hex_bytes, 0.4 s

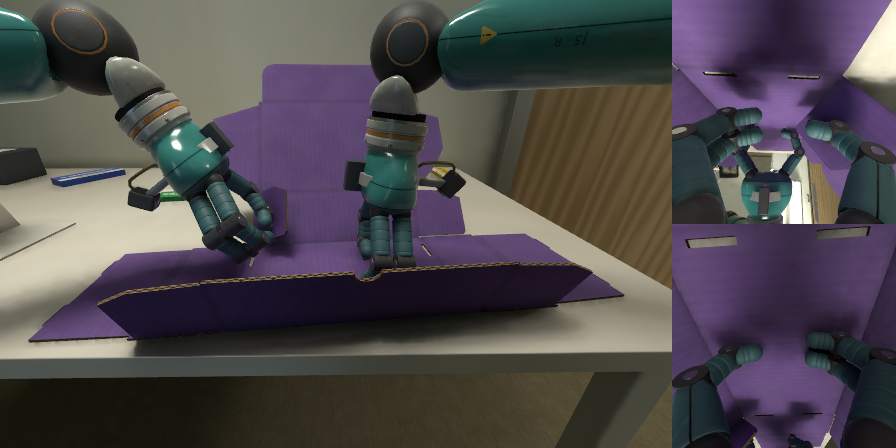R 43 194 296, -10 99 -1, 11 0 -99, 42, tips 0 -30 130, 12 29 130, -12 29 130. L -83 154 307, 57 82 7, -10 -1 99, 42, tips 0 30 130, 12 -29 131, -12 -29 131. Base. Head 0 24. Camera 198, 0 41 91, 100 0 0

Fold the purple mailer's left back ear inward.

800800800800800800A568007FF7F380080080080080080099078A6EA800800800A9C8007FD7F1800800800800800800800800800800800
